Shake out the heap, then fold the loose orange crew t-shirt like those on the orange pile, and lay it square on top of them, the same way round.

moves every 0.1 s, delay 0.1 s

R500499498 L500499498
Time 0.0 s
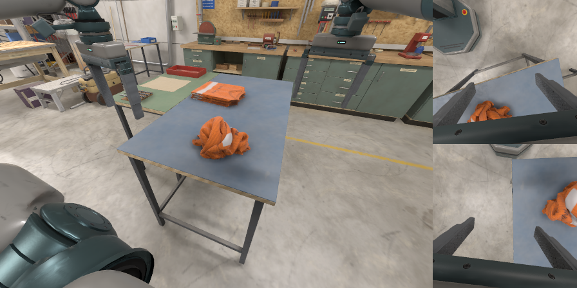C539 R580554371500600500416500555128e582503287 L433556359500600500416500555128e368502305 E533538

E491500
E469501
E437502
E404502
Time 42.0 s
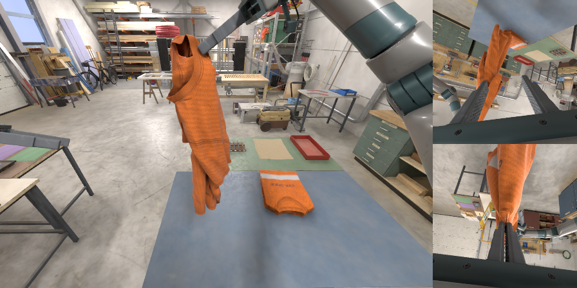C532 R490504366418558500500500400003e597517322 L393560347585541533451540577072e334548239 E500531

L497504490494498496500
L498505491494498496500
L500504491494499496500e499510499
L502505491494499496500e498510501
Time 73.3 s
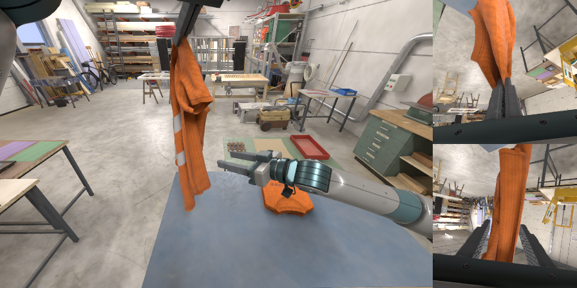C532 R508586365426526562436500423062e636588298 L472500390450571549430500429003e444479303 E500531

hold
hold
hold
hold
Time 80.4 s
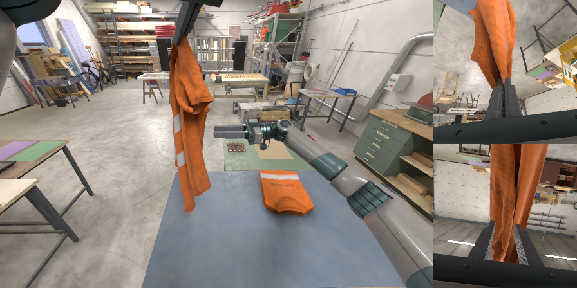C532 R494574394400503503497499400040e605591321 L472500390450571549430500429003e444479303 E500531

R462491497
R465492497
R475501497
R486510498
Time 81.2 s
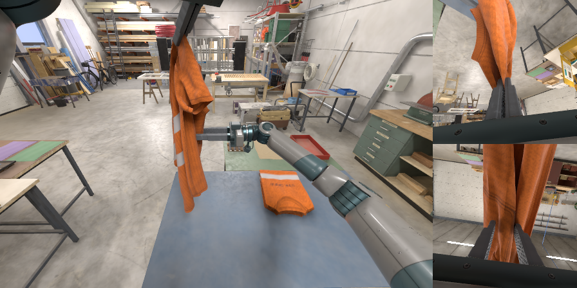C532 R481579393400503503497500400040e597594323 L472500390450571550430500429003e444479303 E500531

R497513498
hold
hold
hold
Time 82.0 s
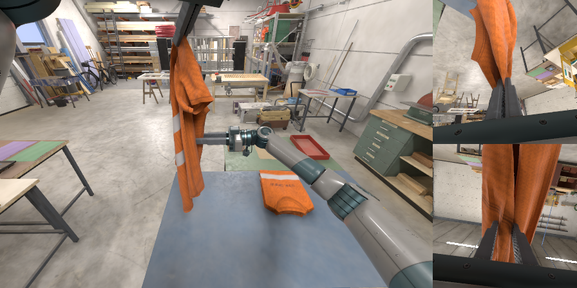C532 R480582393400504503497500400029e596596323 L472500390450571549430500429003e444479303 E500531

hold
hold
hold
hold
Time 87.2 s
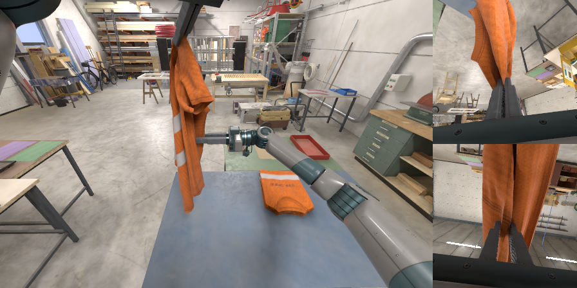C532 R480582393400503503497500400008e596596323 L472500390450571549430500429003e444479303 E500531

hold
hold
R499498498500500500495
hold
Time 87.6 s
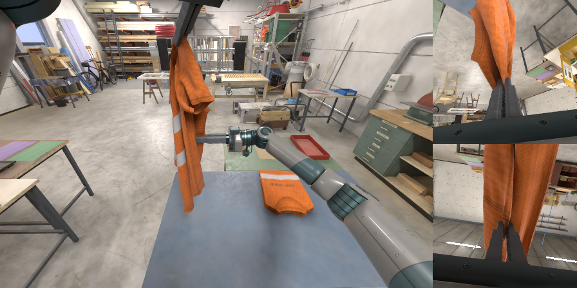C532 R480582393400503503497500400003e596596323 L472500390450571549430500429003e444479303 E500531

hold
hold
hold
hold
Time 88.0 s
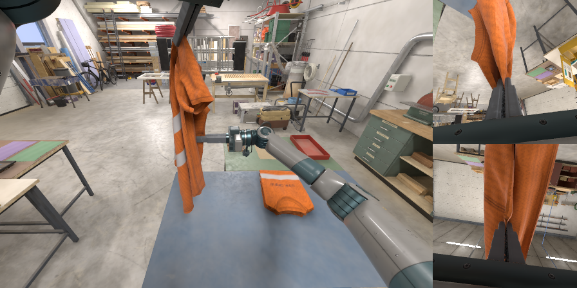C532 R480582393400503503497500400003e596596323 L472500390450571549430500429003e444479303 E500531

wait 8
R511494497
R522489496
R531485494
R533483493
R533483494e521490494
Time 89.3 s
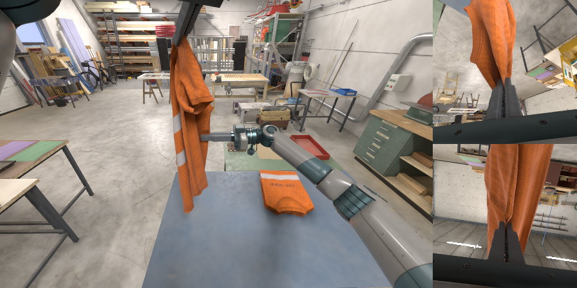C532 R488579392400503503497500400003e603595320 L472500390450571549430500429003e444479303 E500531

R530484494
R520489496
hold
hold
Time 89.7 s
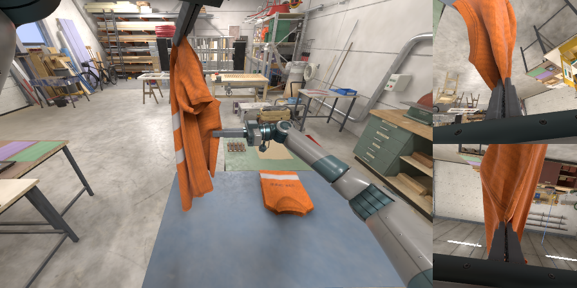C532 R498574391400503503497500400003e609592318 L472500390450571550430500429003e444479303 E500531

hold
R498499498
hold
hold
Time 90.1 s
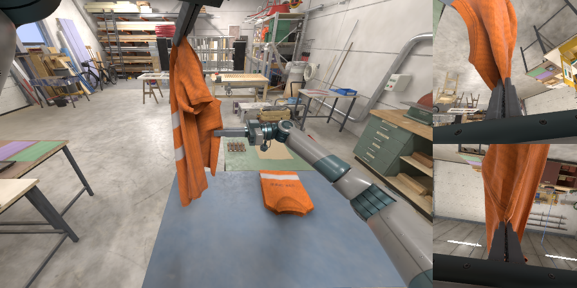C532 R498574391400503503497500400003e609592318 L472500390450571549430500429003e444479303 E500531

hold
hold
hold
hold
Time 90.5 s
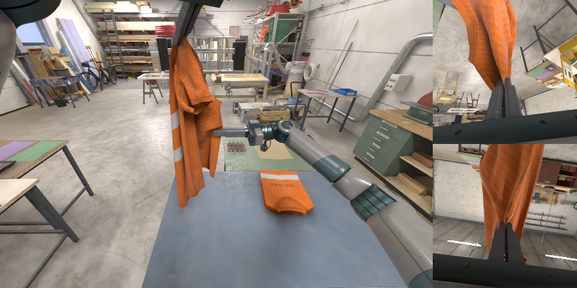C532 R498574391400503503497500400003e609592318 L472500390450571550430500429003e444479303 E500531

hold
hold
hold
hold
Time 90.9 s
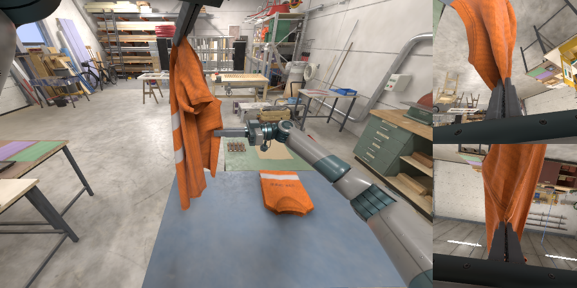C532 R498574391400503503497500400003e609592318 L472500390450571549430500429003e444479303 E500531

hold
hold
hold
hold
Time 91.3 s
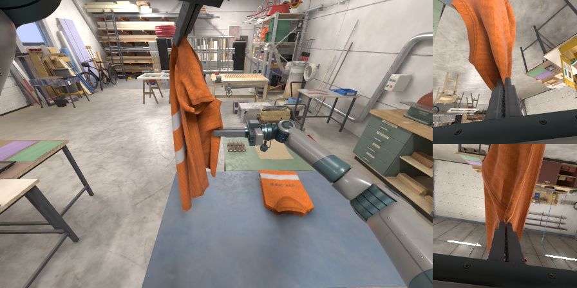C532 R498574391400503503497500400003e609592318 L472500390450571549430500429003e444479303 E500531

hold
hold
R503493496500500497500 L497501497500507500500
R506488493500500495500 L495503496500515501500
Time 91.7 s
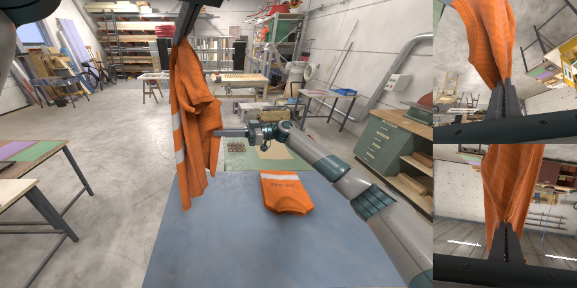C532 R498574391400503503497500400003e609592318 L472500390450571550429500429003e443479303 E500531

R509483491500500493500 L493505494500520500500
R508483489500500492500 L492505492499521500500e456499495
R509481490501499492500 L493505493498521499500e459502496
R511482491500499492500 L495505494498521500500e461504496
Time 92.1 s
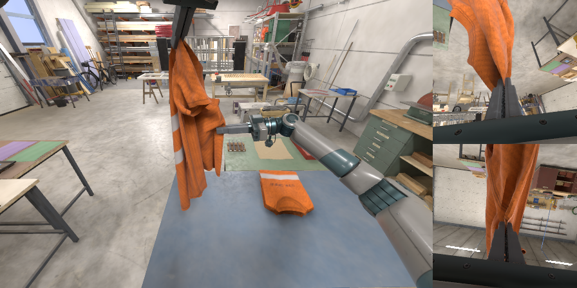C532 R501569388401512503497500400003e615583318 L470502389462571560415499448003e426477300 E500531

R511483492500499492500 L497505494499521500500
R511483491500500492500 L497506494499521500500
R511483490500500492500 L496505493499521500500
R510482490500500492500 L494505492499521500500
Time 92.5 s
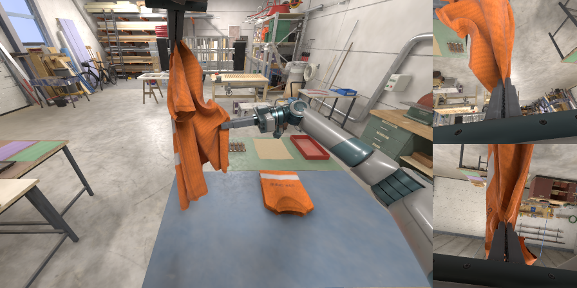C532 R505563386402521502498500400003e618575318 L469504387478572566404498471003e412480299 E500531

R510482490500499492500 L494505492499521500500
R510482490500499493500 L495505492499521500500
R510483491500499493500e504475500 L495506492499521500500
R511483491500500493500 L496505492499521500500e468518499
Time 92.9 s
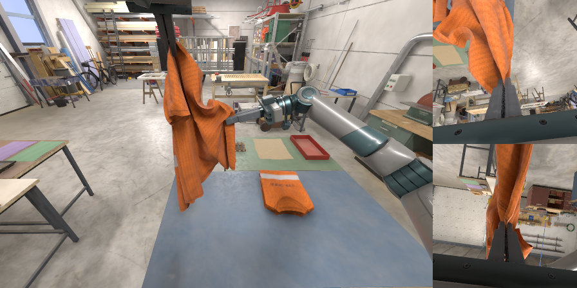C532 R510557383405530502498500400003e621566317 L468506385496572569400497497003e399485298 E500531

R512482491500500492500 L496506492499521500500e470518499
R512482490500500492500 L496505491499521500500
R511482490500499492500 L496505490499521500500
R511482491500499492500 L495505491499521500500
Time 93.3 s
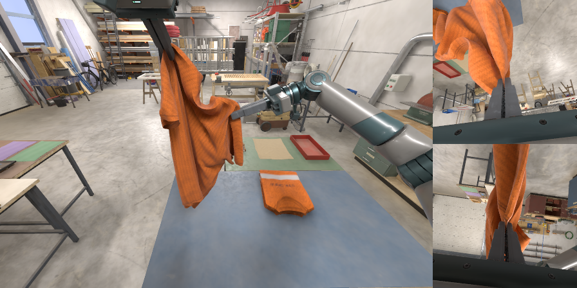C532 R514551380408539502498500400003e623557316 L466509383513573567403497523003e388491297 E500531

R511482491500499492500 L495506491499521500500
R511483491500500493500 L495506491499522500500
R512483490500500493500 L496505490499522500500
R512482490500500493500 L496505490499521500500
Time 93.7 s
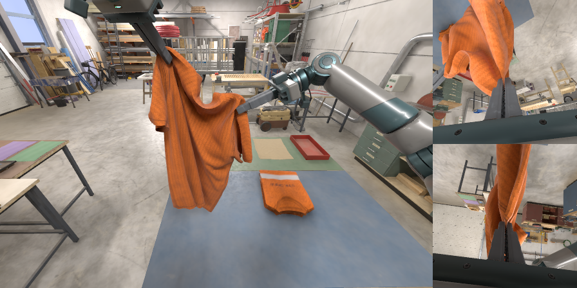C532 R518545377412547501499500400003e624550315 L465511380530574560412497548003e380500297 E500531

R512482490500500492500 L496505489499521500500e487518503
R512482491500499492500 L495505489499521501500
R512482491500499492500 L495505489499521500500
R512482491500499492500 L495505489499521500500
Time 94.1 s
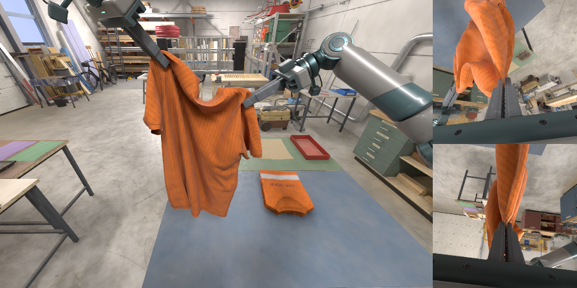C532 R522539375417555501499500400003e623542315 L463513377544575549427497569003e375506298 E500531

R512482490500500492500 L495506489499521500500
R512482490500500493500 L494505489499521500500
R512482490500500493500 L495505488499521500500
R513482490500499493500e494478498 L495505488499521501500
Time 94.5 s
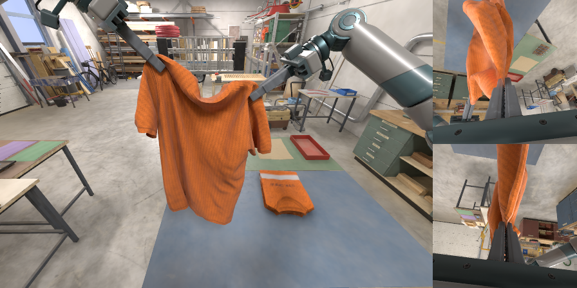C532 R527533372422563500500500400003e623535314 L461516373555575536447498585003e373512300 E500531

R513482491500499492500 L495506488499521501500
R513482491500500492500 L494506488499521500500e504510510
R512482490500500492500 L494505488499521500500
R512482490500500492500 L493505488499521500500
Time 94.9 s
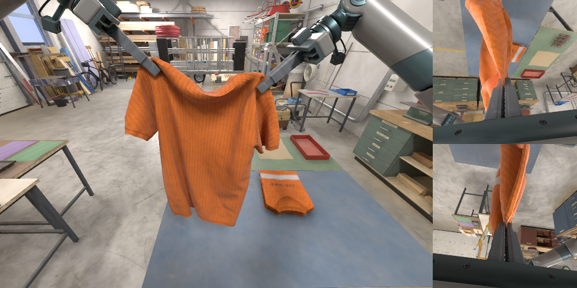C532 R531527369428570500500500400003e621527312 L459518370562576519471499596003e373516303 E500531

R512482490500500492500 L493505488499521501500
R512483491500500493500 L493505488499520501500
R509488493 L496504491500514500500
L499501495500507500500
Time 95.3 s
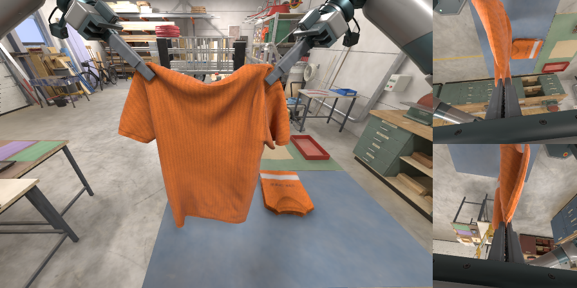C532 R535521366435576500500500400003e619521311 L457520366564576502496500600003e376519307 E500531

hold
hold
hold
hold
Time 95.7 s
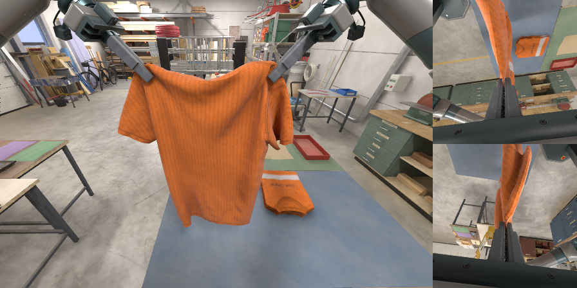C532 R536520366436576500500500400003e619521311 L457520366564576500500500600003e376519307 E500531

hold
hold
hold
R501499499 L502499498
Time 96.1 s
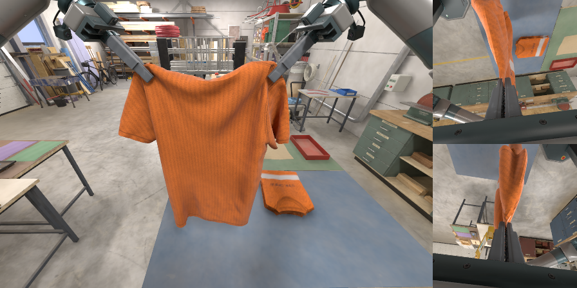C532 R536520366436576500500500400003e619521311 L457520366564576500499500600003e376519307 E500531

hold
L502500498
hold
hold
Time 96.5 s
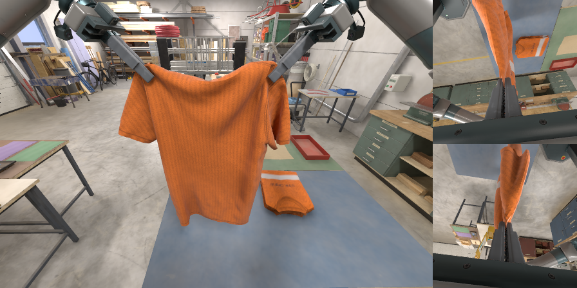C532 R536520366435576500500500400003e619521311 L457521366564577500499500600003e376519307 E500531

hold
hold
hold
hold
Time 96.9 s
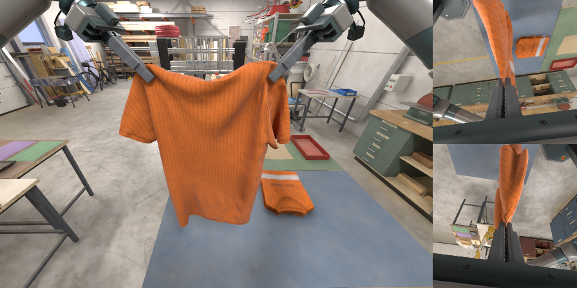C532 R536520366436576500500500400003e619521311 L457521366564576500499500600003e376519307 E500531

hold
hold
hold
hold
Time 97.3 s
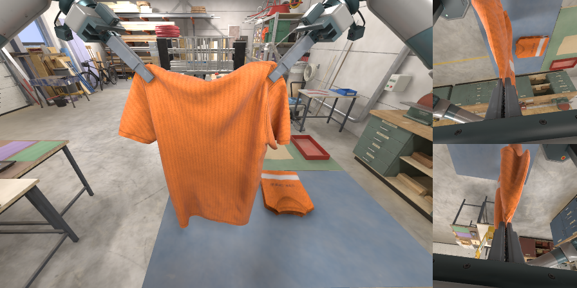C532 R536520366436576500500500400003e619521311 L457521366564576500499500600003e376519307 E500531

hold
hold
hold
hold
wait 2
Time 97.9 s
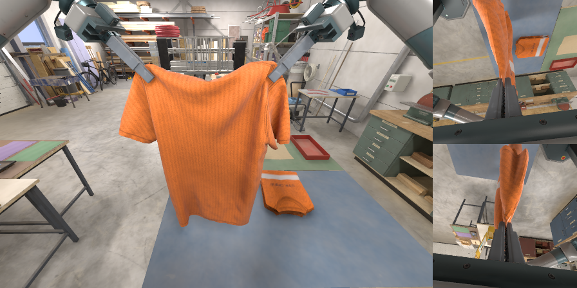C532 R536520366436576500500500400003e619521311 L457521366564576500499500600003e376519307 E500531

hold
hold
hold
hold
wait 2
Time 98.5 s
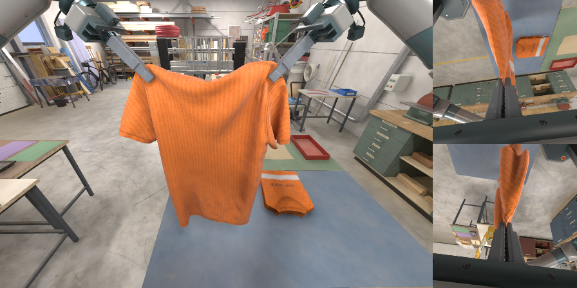C532 R536520366436576500500500400003e619521311 L457521366564576500499500600003e376519307 E500531

hold
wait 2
R504503492501500497500 L496502492500501503500
R508507485501500493500 L493506486500501507500
R510509480500500491500 L490509480500500509500
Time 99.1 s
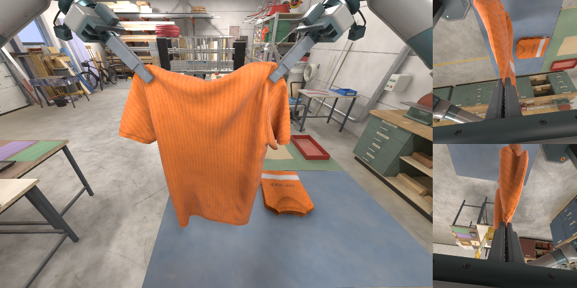C532 R537522364438579500500500400003e620520310 L456522364562579500500500600003e375519306 E500531

R511509478500500491500 L490509478500500510500e495494492
R511509479500500491500 L489510479500500510500
R511509481500500491500 L490509481500501509500
R507506487 L493506487
